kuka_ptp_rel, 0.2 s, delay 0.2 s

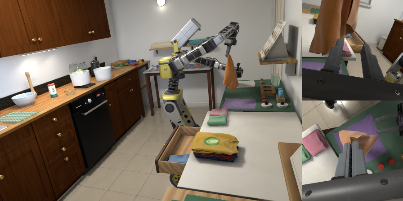R joints 116 16 -87 66 125 -111 -97, 437 -55 1210, -24 10 -97, 40 92 0, 2. L joints 64 28 -82 59 -13 83 75, 460 29 1004, -40 -92 5, -92 40 0, 30. Torso joints 435. Base. Camera 376 -1949 1501, -30 90 -31, 95 26 -14

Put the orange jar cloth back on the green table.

R: GRIP(4.6)
L: PTP_REL {A1 0.39, A2 -0.73, A3 -0.27, A4 -0.34, A5 -0.60, A6 0.55, A7 0.00}
